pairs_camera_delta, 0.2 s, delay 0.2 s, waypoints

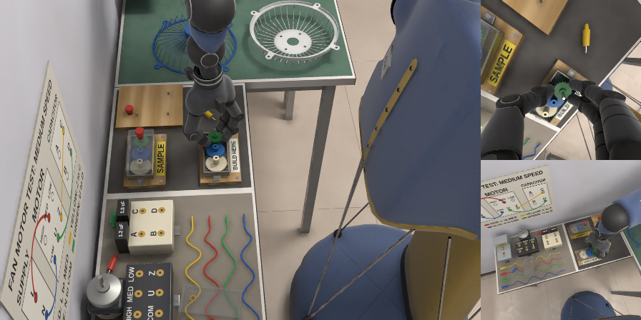R -61 -58 1371, 2 61 79, 83 -46 33, 24, tips 0 -23 177, 15 24 178, -15 23 178. Base. Camera 1093, 0 -62 -79

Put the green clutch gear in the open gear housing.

position x=+0 y=-5 z=-6 rotation rx=+0.3 ry=+0.0 rz=+0.1 grip=+2 thumb thumb_x=+0 thumb_y=-2 thumb_z=+0 index index_x=+0 index_y=+1 index_z=+0 middle middle_x=+0 middle_y=+2 middle_z=+0 | base forward=+0 left=+0 turn_left=+0.0
